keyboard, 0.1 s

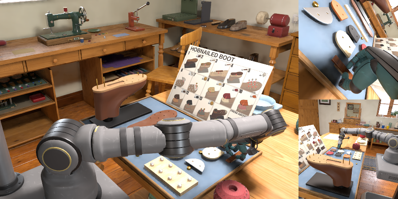R 287 592 777, 11 99 9, -64 0 77, 5, tips 14 26 91, 15 50 92, 5 37 62. Base. Camera 609, 0 43 90, 100 1 0

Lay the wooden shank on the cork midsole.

> x3 thumb 0 2 0 index 1 -1 0 middle 0 0 -2
